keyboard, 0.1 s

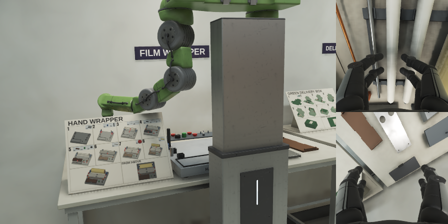R 570 148 1737, 0 100 0, -96 0 29, 126, tips 18 -74 147, 18 74 147, -18 74 147, -18 -74 147. L -316 409 1401, 1 100 0, -23 0 97, 38, tips 18 27 147, 18 -27 147, -18 -27 146, -18 27 147. Base. Camera 462, -1 15 99, 100 4 0

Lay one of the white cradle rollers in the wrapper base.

L> f6 w1 x1
